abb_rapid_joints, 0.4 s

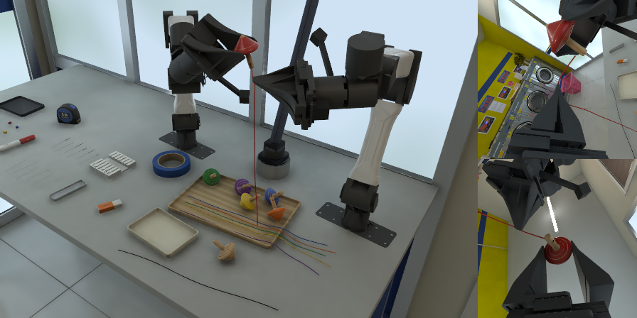R joints 47 3 107 -65 61 49, 286 105 470, 6 78 62, -94 -17 31, 48. L joints -8 -27 104 24 30 101, 326 168 440, 61 -79 -9, -32 -14 -94, 0. Camera 933 603 750, -66 -52 -54, -63 78 2
T_ROB_R: MoveAbsJ [46.9,3.1,106.6,-65.3,60.9,49.4], vmax, fine, tool0;
T_ROB_R: g_MoveTo 47.7;
T_ROB_L: MoveAbsJ [-8.4,-27.1,103.6,24.3,29.7,100.6], vmax, fine, tool0;
T_ROB_L: g_MoveTo 0.0;

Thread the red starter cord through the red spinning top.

T_ROB_R: g_MoveTo 43.2;
